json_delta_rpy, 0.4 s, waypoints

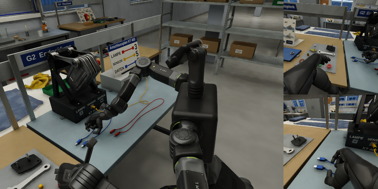R 531 67 48, 15 58 -80, 97 -26 -1, 13, tips 17 27 106, 17 66 108, 7 44 74, -10 40 66, -22 39 59. L 380 371 170, 11 -63 -76, -98 -17 0, 96, tips 15 12 123, 21 -106 124, 4 -106 125, -13 -107 122, -28 -104 102. Base. Camera 20 753 757, 27 -82 -50, -95 -31 0

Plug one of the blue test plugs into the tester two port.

{"right": {"position": {"x": 2.3, "y": 14.1, "z": -16.9}, "rotation": {"roll": -0.3, "pitch": -0.3, "yaw": 9.7}, "thumb": {"thumb_x": 0.0, "thumb_y": 0.6, "thumb_z": 0.1}, "index": {"index_x": 0.0, "index_y": 0.6, "index_z": -0.8}, "middle": {"middle_x": 0.0, "middle_y": -0.1, "middle_z": -0.4}, "ring": {"ring_x": 0.0, "ring_y": 0.0, "ring_z": -0.2}, "little": {"little_x": 0.2, "little_y": 0.0, "little_z": -0.3}}, "left": {"position": {"x": 0.3, "y": -0.2, "z": 0.1}, "rotation": {"roll": 0.0, "pitch": -0.1, "yaw": 0.0}, "thumb": {"thumb_x": 0.0, "thumb_y": -0.1, "thumb_z": 0.0}, "index": {"index_x": 0.0, "index_y": 0.1, "index_z": 0.0}, "middle": {"middle_x": 0.0, "middle_y": 0.1, "middle_z": 0.0}}, "base": {"forward": -0.1, "left": 0.0, "turn_left": 0.0}}
